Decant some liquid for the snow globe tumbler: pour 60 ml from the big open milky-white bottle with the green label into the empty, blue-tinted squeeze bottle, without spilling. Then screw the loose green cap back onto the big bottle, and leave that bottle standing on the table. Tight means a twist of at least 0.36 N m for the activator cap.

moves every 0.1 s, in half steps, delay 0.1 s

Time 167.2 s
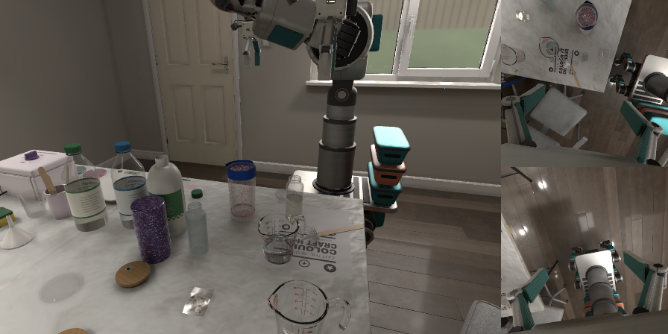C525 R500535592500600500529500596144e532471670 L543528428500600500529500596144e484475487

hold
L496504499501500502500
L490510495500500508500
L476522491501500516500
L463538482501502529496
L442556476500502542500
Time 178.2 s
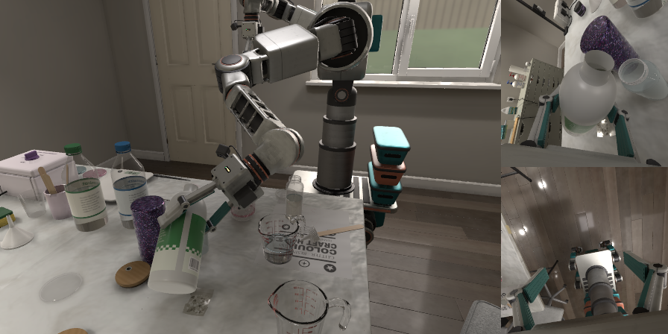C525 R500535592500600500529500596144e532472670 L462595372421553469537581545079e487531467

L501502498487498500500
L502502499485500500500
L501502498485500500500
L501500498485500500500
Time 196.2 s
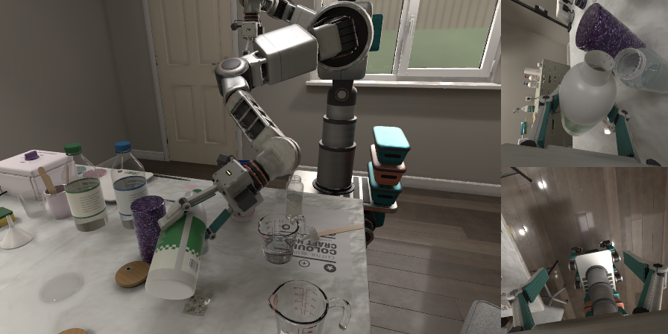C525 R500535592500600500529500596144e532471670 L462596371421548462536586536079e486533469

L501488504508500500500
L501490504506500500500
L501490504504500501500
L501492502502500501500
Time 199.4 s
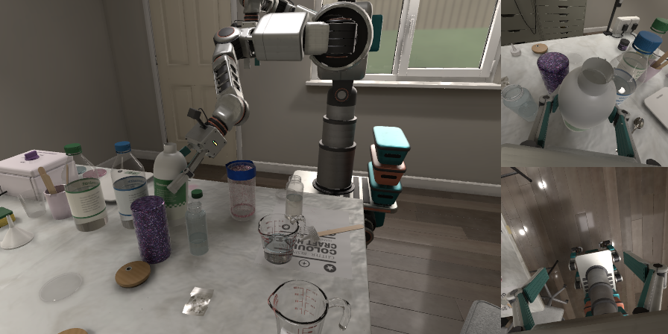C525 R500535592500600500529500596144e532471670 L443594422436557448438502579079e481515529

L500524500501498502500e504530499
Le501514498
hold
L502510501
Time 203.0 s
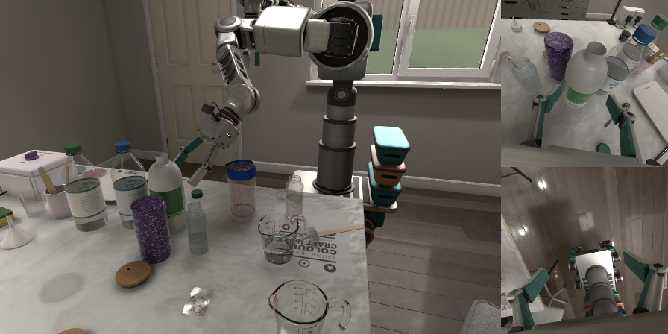C525 R500535592500600500530500596144e532471670 L454591434443575467436485576085e480497527

L517524564531532444494
L512526561513546440500
L505528559502554439494
L500534561497558442500
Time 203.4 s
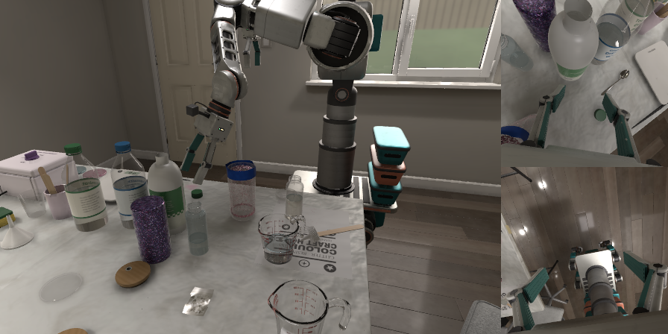C525 R500535592500600500529500596144e532471670 L456596445466593486455498589073e482483520

L495540564499560448495
L492548569502558453500
L490552570506554458497
L488552564508544466500
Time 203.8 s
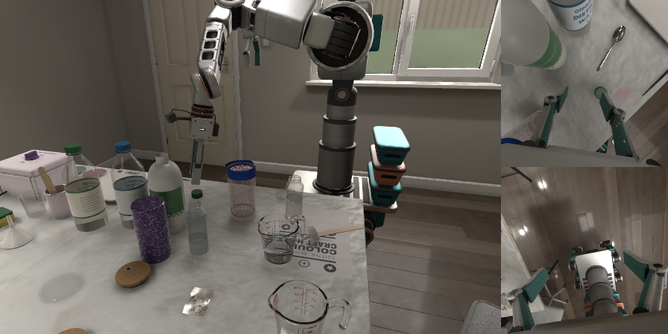C525 R500535592500600500529500596144e532471670 L455603455487599493485505599065e482486524

L490546557511536474500e492530494
L493536544511524482500e493522490
L494522527509516489500
L496512516
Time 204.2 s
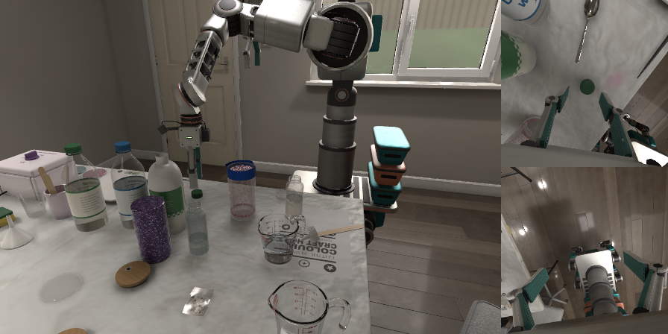C525 R500535592500600500529500596144e532471670 L453609464500600500502500600065e480491523

hold
L501502502
hold
hold
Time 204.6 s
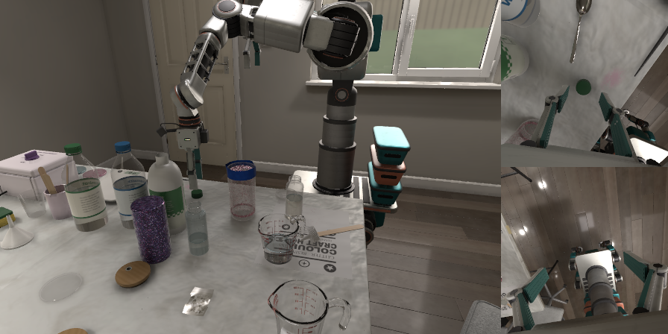C525 R500535592500600500529500596144e532471670 L453610464501600501504499600065e480492523

hold
hold
hold
L499502498
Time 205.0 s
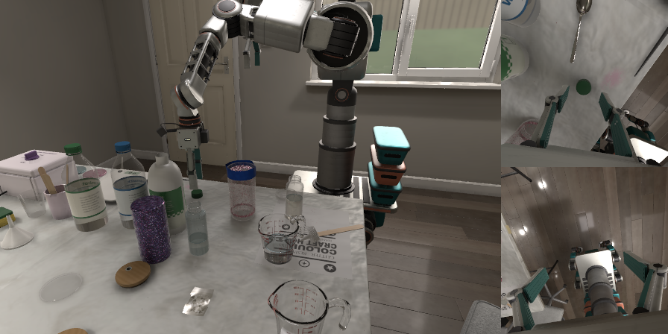C525 R500535592500600500529500596144e532471670 L453610464501600501504499600065e480492523

hold
hold
hold
L500500500500500500497
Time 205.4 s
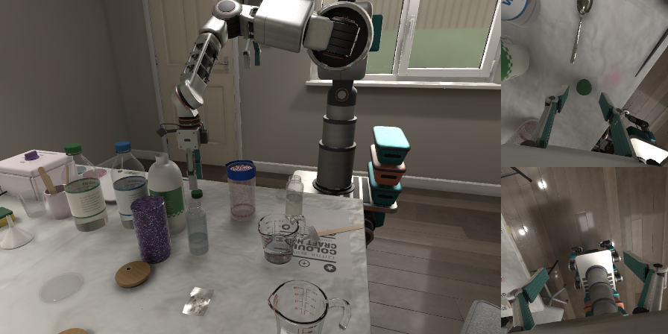C525 R500535592500600500529500596144e532471670 L453610464501600501504499600065e480492523

L500508500
L498518501500500500490
L498536499498500501500
L497548497e494544502
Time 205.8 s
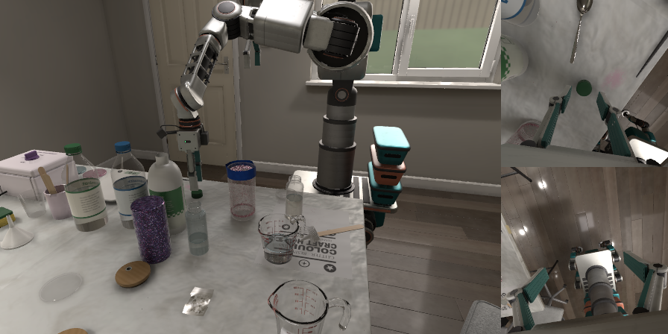C525 R500535592500600500529500596144e532471670 L453614464500600501503499600055e480494523

L499548496498500501497e495548504
L498536499
L498520501
hold
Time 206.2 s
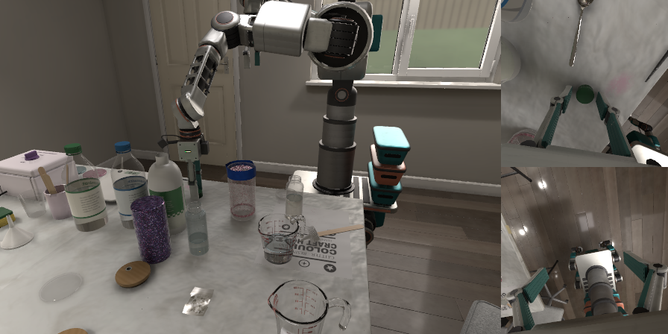C525 R500535592500600500529500596144e532471670 L452620464500600500503500600052e479501523

hold
L500500500500500500460
L500500500500500500460
L500500500500500500461
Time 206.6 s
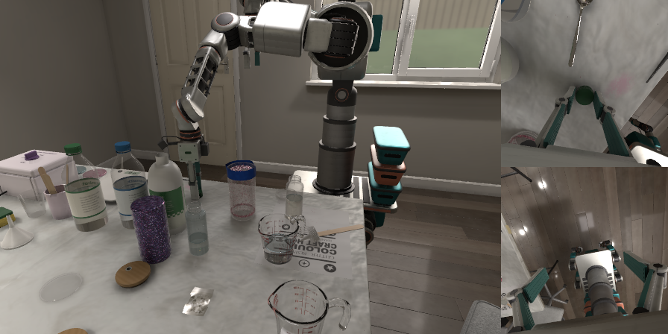C525 R500535592500600500529500596144e532471670 L452620464500600500503500600036e479501523

hold
hold
hold
hold
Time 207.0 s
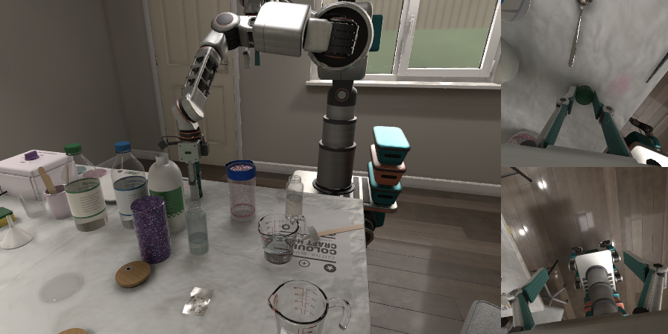C525 R500535592500600500529500596144e532471670 L452620464500600500503500600035e479501523

hold
L499486498500498500500
L499468498501496502500
L499440496503484503500
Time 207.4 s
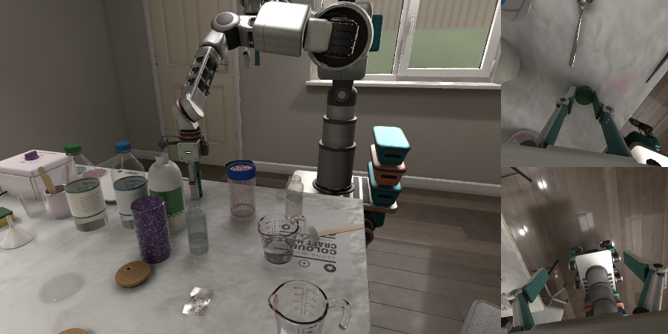C525 R500535592500600500529500596144e532471670 L452618464500600500502500600035e479500523

L498418494507472502500
L498390486511456503500e511422488
L495372478513444502500e514416483
L496360468512436498500e516414478
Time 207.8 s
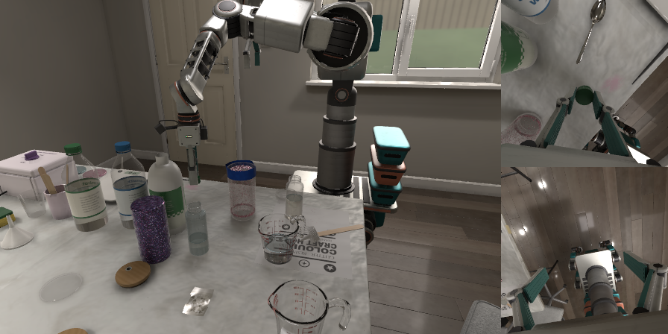C525 R500535592500600500529500596144e532472670 L452601462497600505480495598035e481488522

L495356457509434495500
L495360443507432489500
L494366431504432486500
L490376413501430483500e498478438
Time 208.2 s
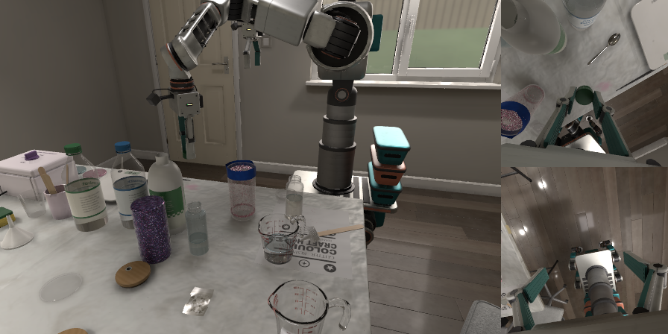C525 R500535592500600500529500596144e532471670 L451574451499600508439493579035e483477518

L487390397499430482500e495488422
L481412382495432485500
L475436378492434488500
L470466388489444497500
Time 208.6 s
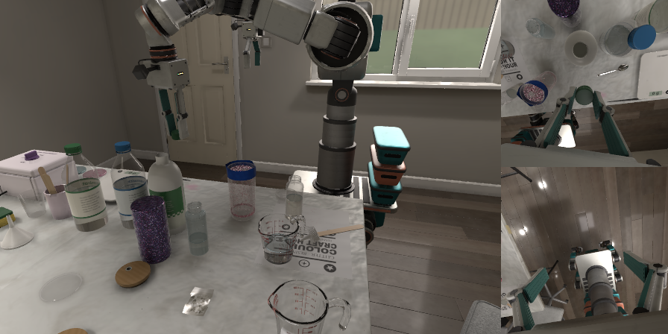C525 R500535592500600500529500596144e532471670 L447559432505600507412501548035e482478503

L468486407487454504500e491536442
L474500437486468509500
L480504462490480509500
L488506481494490506500
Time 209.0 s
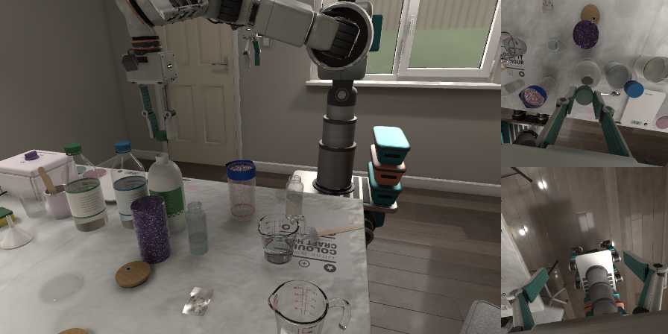C525 R500535592500600500529500596144e532471670 L443558421501600501405501531035e480483496

hold
hold
hold
hold
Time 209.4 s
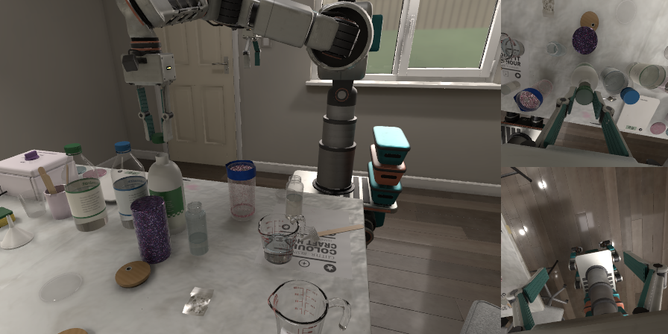C525 R500535592500600500529500596144e532471670 L443558420500600500404500529035e480484495

L500508500
L500516500
L500528500
L498536499
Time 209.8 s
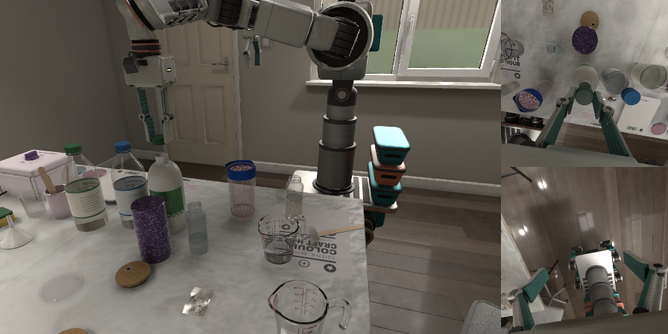C525 R500535592500600500529500596144e532471670 L443560420500600500404500529035e480485496

L498534499
L498526501
L500514500
hold
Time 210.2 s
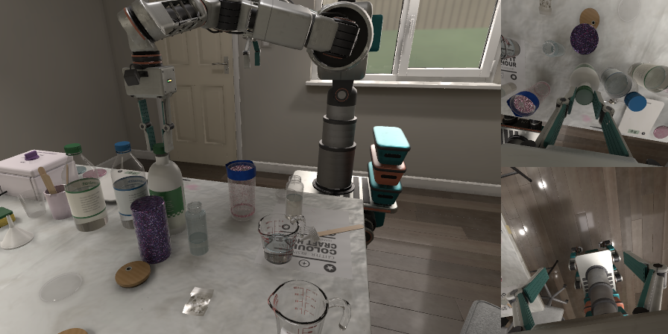C525 R500535592500600500529500596144e532471670 L442566420500600500404500529035e479488495

L500502500
hold
hold
hold
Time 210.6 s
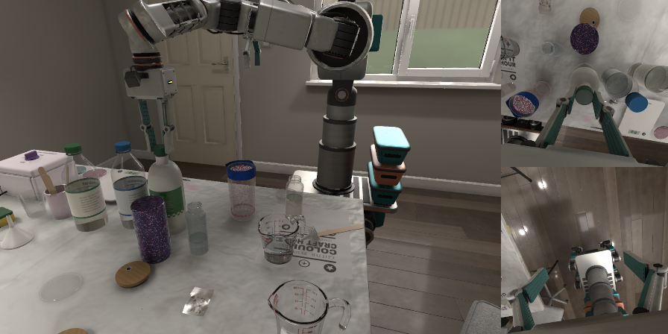C525 R500535592500600500529500596144e532471670 L442566420500600500404500529035e479489495

hold
hold
L498502501
L498506501
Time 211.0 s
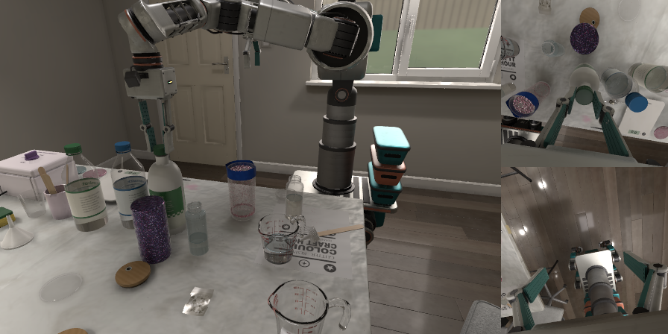C525 R500535592500600500529500596144e532471670 L442566420500600500404500529035e479489496

L500510500
L500514500
L500514500
L500514500
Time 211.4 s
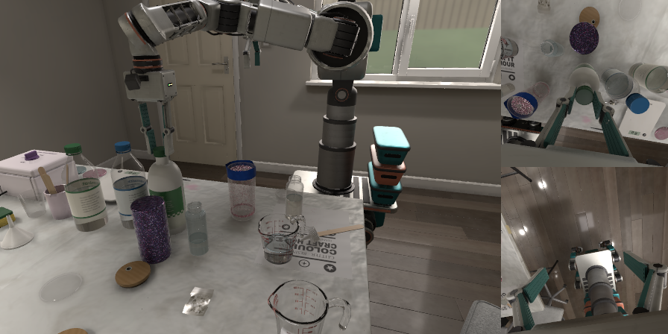C525 R500535592500600500529500596144e532471670 L442568420500600500404500529035e478490495

L500514500
L500516500e499504498
L500516500e499504498
L500500500
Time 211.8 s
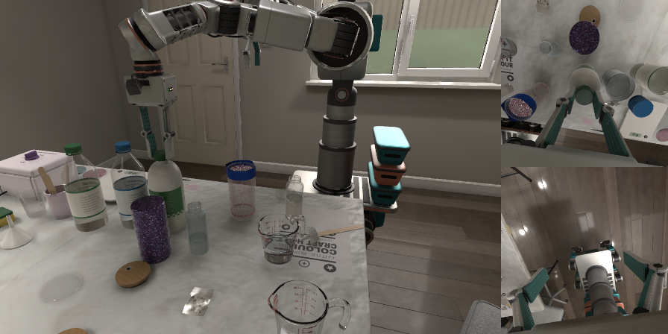C525 R500535592500600500529500596144e532471670 L442570420500600500404500529035e478491495

hold
hold
hold
hold
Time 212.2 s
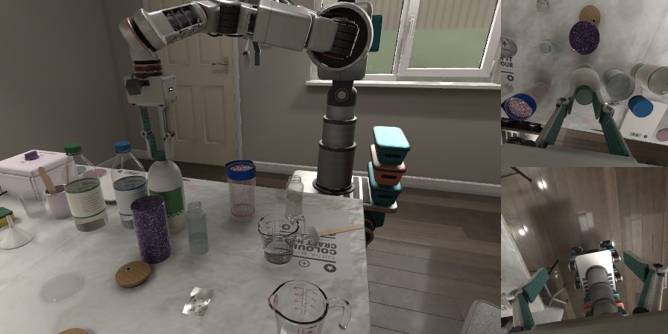C525 R500535592500600500529500596144e532472670 L442570420500600500404500529035e478491495

hold
L500500500500502500500
L500502500500526500500
L500506500500560500500
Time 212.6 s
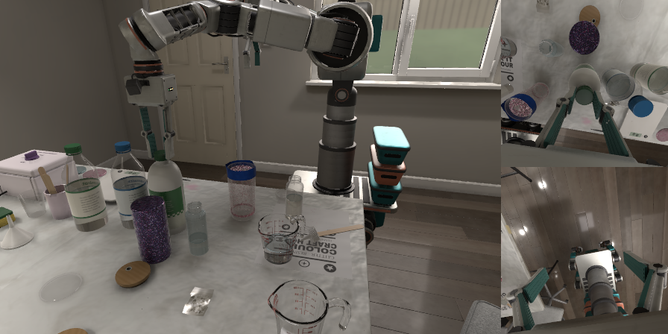C525 R500535592500600500529500596144e532471670 L442570420500600500407500536035e478490495

L500508500500588500500
L500510500500600500500
L500510500500602500500
L500510500500604500500
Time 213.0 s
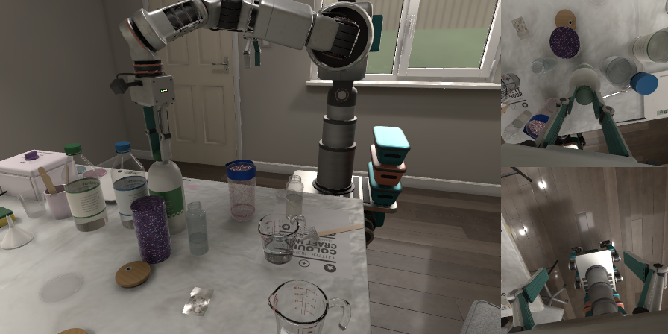C525 R500535592500600500529500596144e532472670 L442570420500600500442500582035e480485493

L500510500500604500500
L500510500500604500500
L500510500500604500500
L500510500500604500500
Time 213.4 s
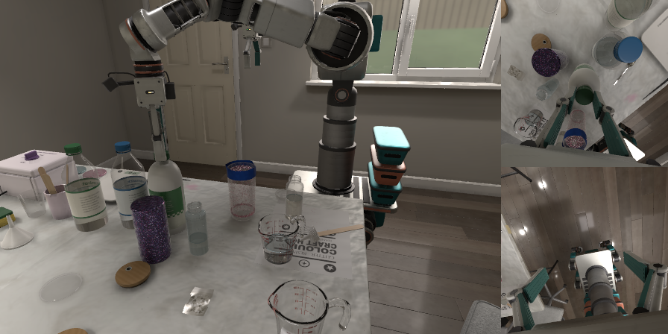C525 R500535592500600500529500596144e532472670 L442570420500600500501500600035e482480491

L500510500500604500500
L500510500500606500500
L500510500500606500500
L499510498500604500500
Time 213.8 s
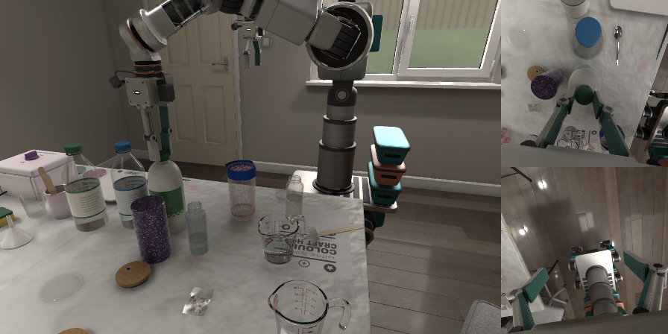C525 R500535592500600500529500596144e532472670 L442570421500600500559500581035e484474487

L499510498500604500500
L499510498500604500500
L499510498500604500500
L499510498500604500500
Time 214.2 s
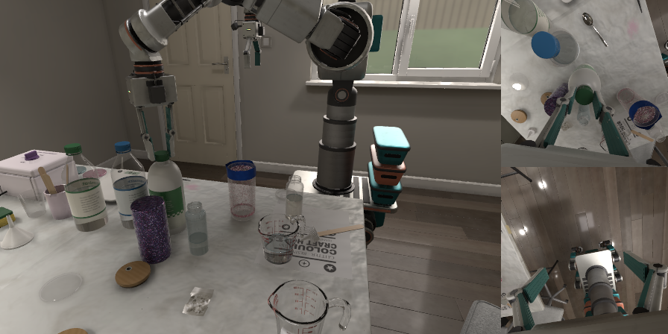C525 R500535592500600500529500596144e532472670 L442570421500600500595500531035e487470482

L499510498500606500500
L499510498500606500500
L499510498500604500500
L499510498500604500500
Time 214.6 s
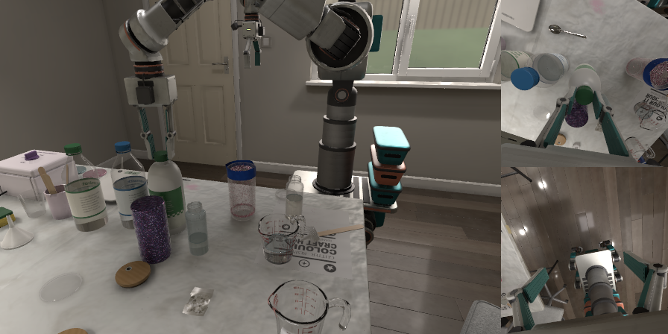C525 R500535592500600500529500596144e532472670 L442570421500600500595500470035e491466477

L499510498500604500500
L499510498500604500500
L499510498500604500500
L499508498500604500500
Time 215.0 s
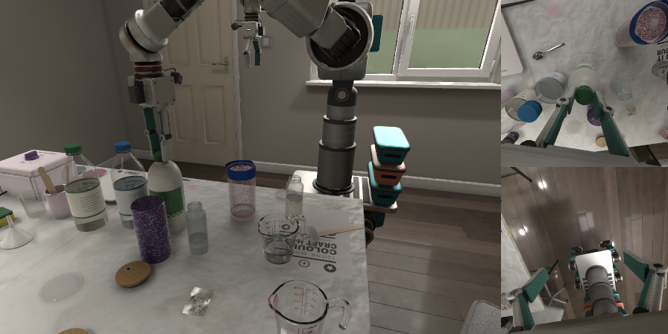C525 R500535592500600500529500596144e532472670 L442570420500600500566500425035e495463471

L500508500500606500500
L500508500500606500500
L500508500500606500500
L500510500500604500500
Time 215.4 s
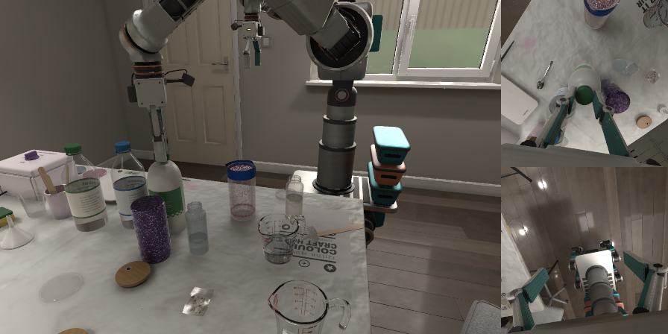C525 R500535592500600500529500596144e532472670 L442570420500600500509500400035e499461465

L500510500500604500500
L501508502500604500500
L501510502500604500500
L501510502500604500500
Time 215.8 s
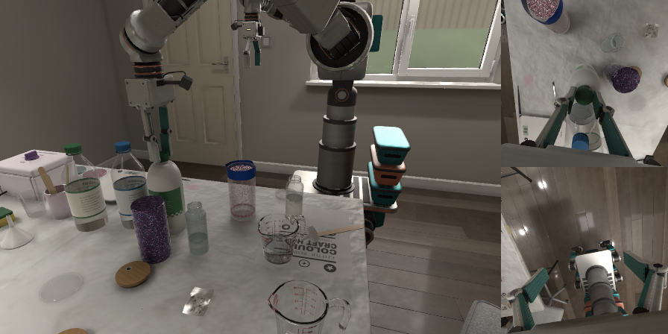C525 R500535592500600500529500596144e532472670 L442570420500600500443500418035e503461459

L500508500500604500500
L502510499500604500500
L502510499500592500500
L502510501500560500500
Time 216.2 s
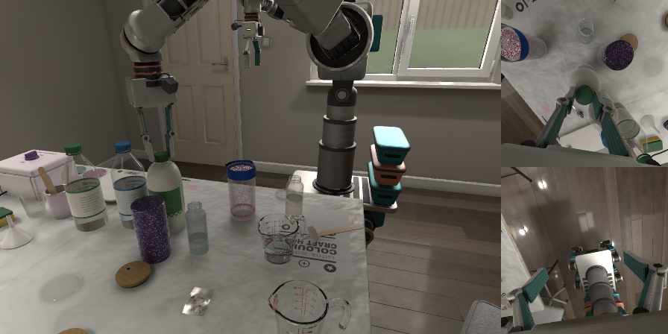C525 R500535592500600500529500596144e532472670 L442570420500600499407500463035e504461456

hold
hold
hold
hold
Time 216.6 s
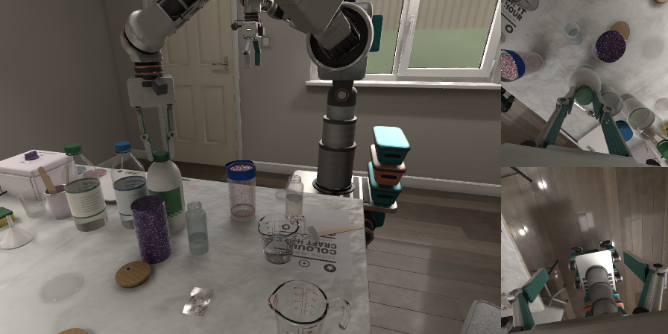C525 R500535592500600500529500596144e532472670 L442570420500600499405500469035e504461456

L500502500500500500510
L502502499e496498507
Le496498507
L502498499
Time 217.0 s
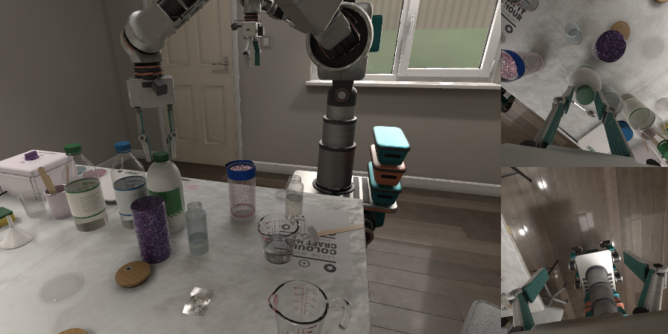C525 R500535592500600500529500596144e532472670 L442571420500600499405500469046e504461457

L502484499e497492511
L500474500500494500500e492486528
L500476500500462500500e471490557
L500486500500432500500e454502577
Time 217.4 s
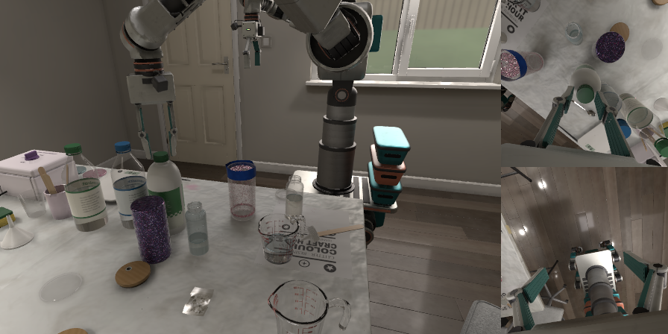C525 R500535592500600500529500596144e532471670 L442567420500600499407500464046e503459461

L498496501500436500500e457510565
hold
hold
L502500499500498500466
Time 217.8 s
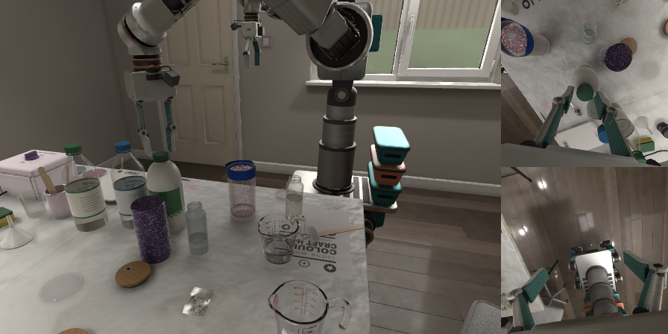C525 R500535592500600500529500596144e532471670 L442567420500600499421500439046e497460470

hold
hold
hold
hold
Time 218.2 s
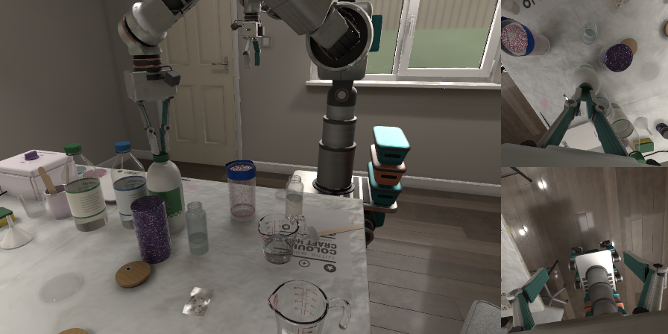C525 R500535592500600500529500596144e532471670 L442567420500600499421500439012e497460470

hold
hold
hold
L500506500
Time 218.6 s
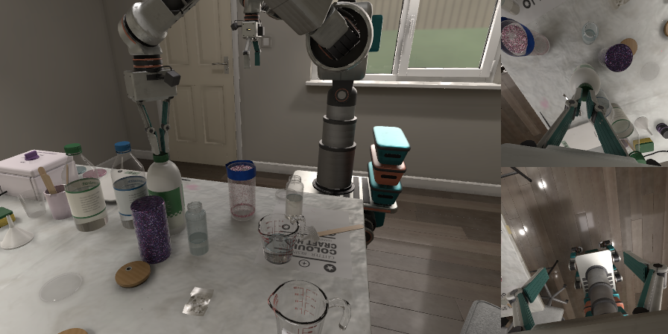C525 R500535592500600500530500596144e532471670 L442567420500600499420500439012e497460470

L500514500
L500522500
L500524500
L500530500
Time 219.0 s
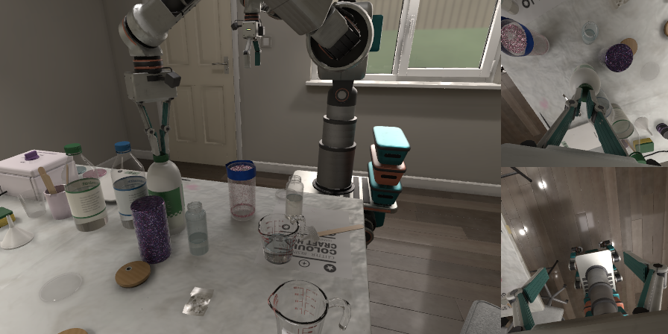C525 R500535592500600500529500596144e532471670 L442567420500600499420499439012e497461470

L499534498
L499538498502506499500
L499540498502516499500
L499542498502528499500
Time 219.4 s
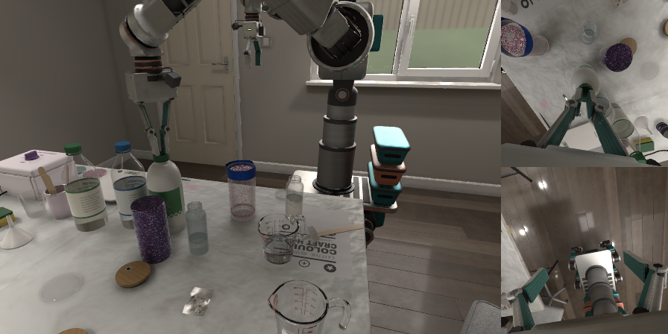C525 R500535592500600500529500596144e532472670 L442568420499600499417499444012e497461469

L500542500501534498500
L500544500501536498500
L500544500501534498500
L500542500502534499500
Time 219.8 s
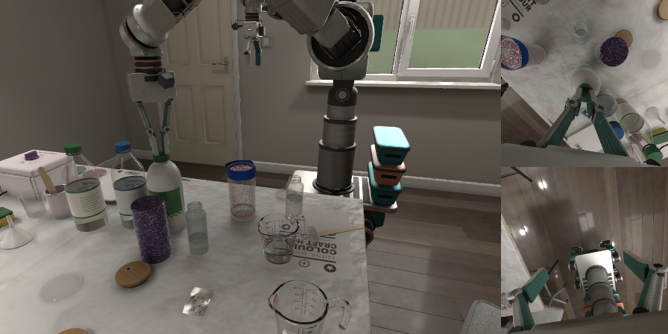C525 R501535592500600500529500596144e532472670 L442568420500600498408499460012e498461467

L500544500502534499500
L500544500502536499500
L500544500503536497500
L502544501503532497500
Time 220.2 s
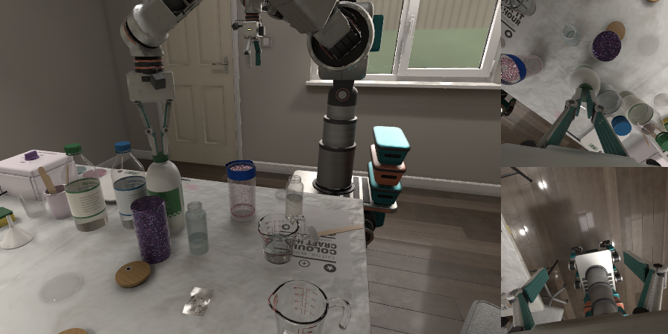C525 R500535592500600500529500596144e532472670 L442568420499600498402498479012e500460465

L504544501503524497500
L504544501501518498500
L504546501503516497500
L504546501503514497500
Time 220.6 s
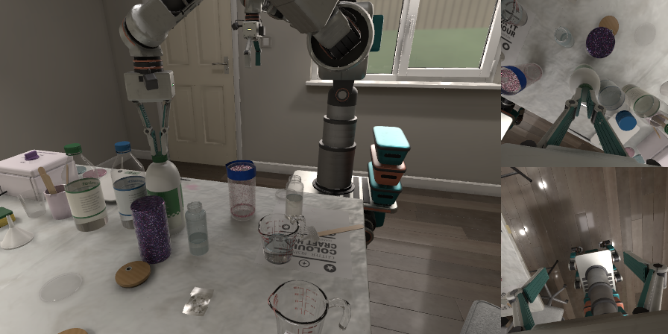C525 R500535592500600500529500596144e532472670 L442568420499600498400499491011e500460464

L506546500503514497500
L494506495500500500500
hold
hold
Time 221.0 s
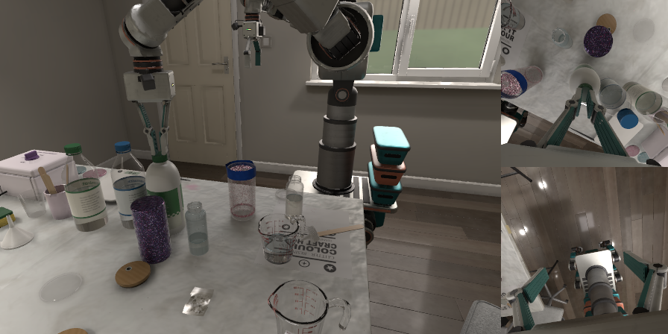C525 R500535592500600500529500596144e532472670 L441567420499600499400499492011e501460463

L499508498
L501510498500500500500
L499508498
hold
